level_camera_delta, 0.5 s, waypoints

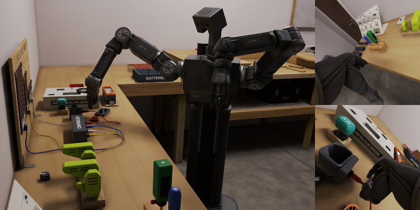R -356 576 1675, -1 100 0, -29 0 96, 7, tips 15 25 90, 15 54 92, 6 36 61, -9 34 52, -19 34 47. L 217 326 1084, 0 100 0, 24 0 97, 81, tips 13 10 103, 18 -89 104, 3 -90 105, -11 -90 102, -24 -88 86. Base. Camera 628, 1 31 95, 100 -3 0

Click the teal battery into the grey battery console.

R486446505500456500499t500501501i500499500m499501501r500500502l500500501 L501500500500500500500 B500500500
